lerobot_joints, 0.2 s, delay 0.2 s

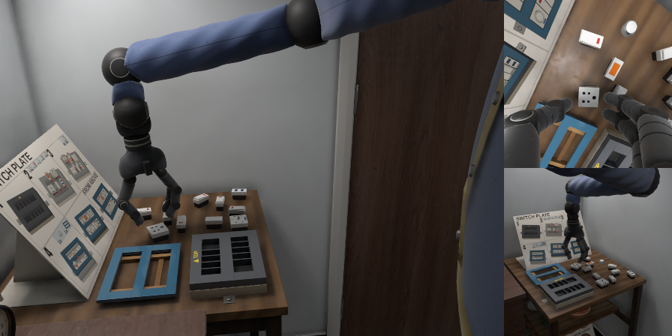R joints 73 39 -86 75 -83 -13 -111, 844 -343 75, -4 -6 -100, -55 -83 7, 53, tips 0 -38 177, 15 37 178, -15 37 178. Torso joints 833. Base. Camera 194 372 567, 42 -82 -38, -89 -45 -3
{"j1.pos": 72.5, "j2.pos": 38.7, "j3.pos": -86.5, "j4.pos": 75.3, "j5.pos": -83.2, "j6.pos": -13.1, "j7.pos": -110.8, "grip.pos": 35, "thumb_x.pos": 0.0, "thumb_y.pos": -38.3, "thumb_z.pos": 176.8, "index_x.pos": 15.2, "index_y.pos": 36.9, "index_z.pos": 178.0, "middle_x.pos": -15.2, "middle_y.pos": 36.9, "middle_z.pos": 178.0, "t1.pos": 832.6, "forward.pos": 0.0, "left.pos": 0.0, "turn_left.pos": 0.0}

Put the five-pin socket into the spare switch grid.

{"j1.pos": 74.8, "j2.pos": 38.2, "j3.pos": -94.8, "j4.pos": 74.5, "j5.pos": -77.2, "j6.pos": -9.9, "j7.pos": -110.5, "grip.pos": 35, "thumb_x.pos": 0.0, "thumb_y.pos": -38.1, "thumb_z.pos": 176.9, "index_x.pos": 15.2, "index_y.pos": 37.5, "index_z.pos": 178.2, "middle_x.pos": -15.2, "middle_y.pos": 37.5, "middle_z.pos": 178.2, "t1.pos": 832.7, "forward.pos": -0.1, "left.pos": 0.0, "turn_left.pos": 0.0}
